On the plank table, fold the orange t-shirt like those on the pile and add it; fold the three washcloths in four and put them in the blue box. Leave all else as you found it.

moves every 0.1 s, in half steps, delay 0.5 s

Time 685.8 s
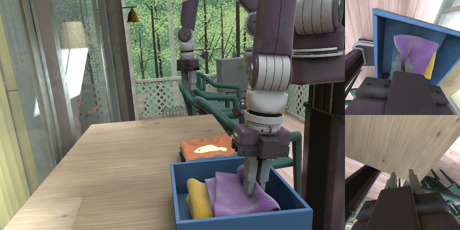C515 R516552541500600500435500576035e539429537 L537575367487599499401487492012e560453387

L503502501500500500512
hold
hold
L503496501501500497500
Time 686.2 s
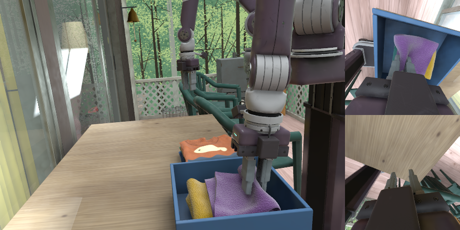C515 R516552541500600500435500576035e539429537 L537575367488599499401488492018e559453386

L508492502
L510492501500500496500
L510490501500500496500
L513488502501500494500
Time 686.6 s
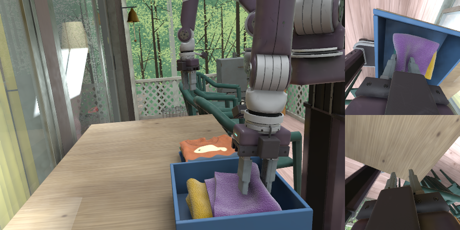C515 R516552541500600500435500576035e539429537 L537575367488599499401488492036e559453386

L517486504500500493500
L518486503500500493500
L517484501502500492500
L517482501
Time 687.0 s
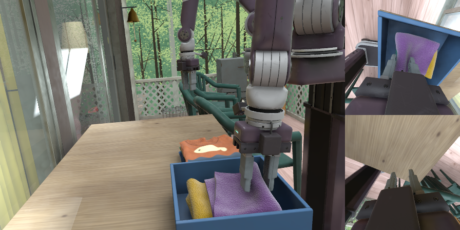C515 R516552541500600500435500576035e539429537 L538573367491600499401491492036e559451385

L517480501500500496500
L518480503500500493500
L515478502
L507470500500500496500
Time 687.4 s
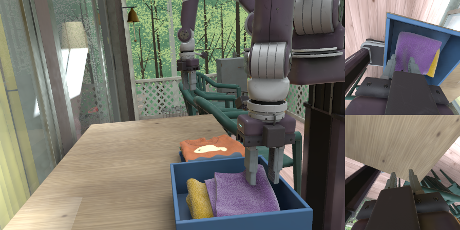C515 R516552541500600500435500576035e539429537 L542570367495600499400495492036e558447385

L498462501501500494500
L496458500501500494500
L494460501501500494500
L483458503
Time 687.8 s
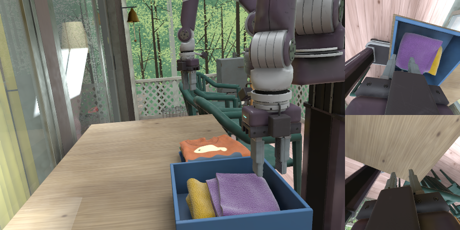C515 R516552541500600500435500576035e539429537 L545565368500600500400500492036e560443386

L475458506
L472456508
L473460510
L483478506
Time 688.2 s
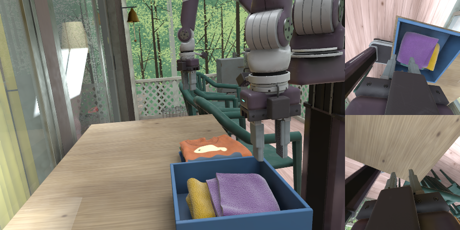C515 R516552541500600500435500576035e539429537 L545556368503600500400503491036e562437390

hold
hold
L502500499
R503500501500500500509 L504498502500500500510
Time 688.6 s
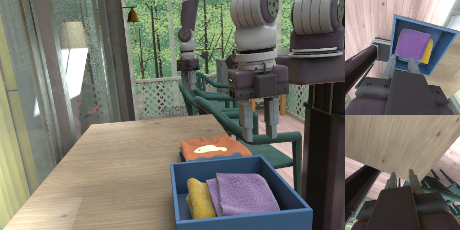C515 R516552541500600500435500576035e539429537 L540546369504600500400504491036e563431395

R509488499 L508488509498504501500
R518476498500500500510 L515478517499510503510
R522472498 L520472521501512502500
R522472498500500500510 L521470522501510502510
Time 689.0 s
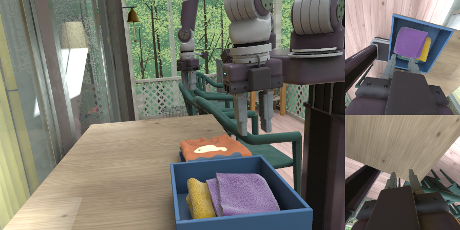C515 R516552541500600500435500576035e539429537 L538545370504600500400504491036e563430397

R520472497 L518470522501510502500
R520472497500500500510 L518472522501512502509
R522472498 L520472521501512502500
R521472499499500498510e542482493 L520470521501512502510
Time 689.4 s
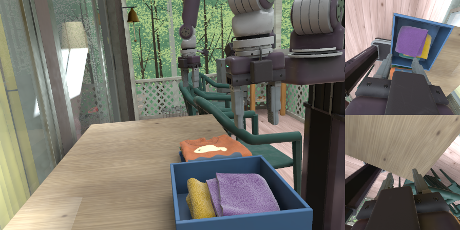C515 R518548541500600500435499576054e542426536 L540541372503600500400503496055e565427400

R520472497e546486491 L517470520501512502500e527480528
R520472497500500500510 L518472522501512502510e526478526
R520472497 L519472519501510502500e527480528
R520474497 L516474518500510500500e527486528
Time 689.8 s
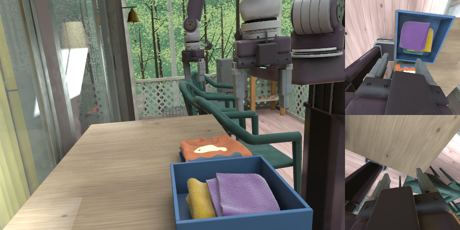C515 R522541540499600501435499576074e550421534 L544534377502600500400502505074e571422405

R512484500 L510484513e516492518
R504498500e512502497 Le504496502
hold
R499502498
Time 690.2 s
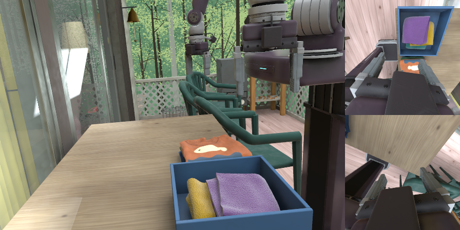C515 R527535540499600501435499576094e559417533 L548527381500600500401500514094e578417412

hold
hold
hold
hold
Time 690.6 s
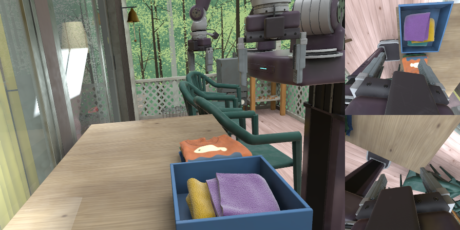C515 R529532540499600500435499576094e565415531 L550524383500600499401500517094e581415416

hold
hold
hold
hold
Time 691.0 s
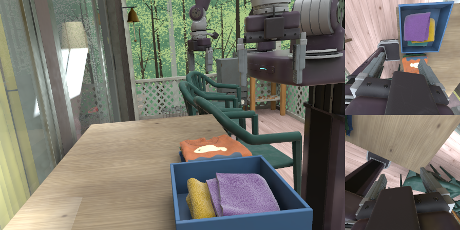C515 R529532540499600500435499576094e565415531 L550524383500600500401500517094e581415416

hold
hold
hold
hold
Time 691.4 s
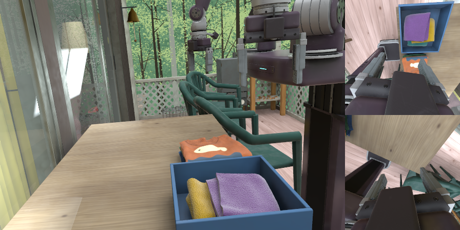C515 R529532540499600500435499576094e565415531 L550524383500600500401500517094e581415416

hold
hold
hold
hold
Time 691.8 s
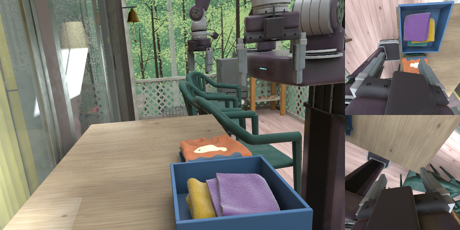C515 R529532540499600500435499576094e565415531 L550524383500600500401500517094e581415416

done
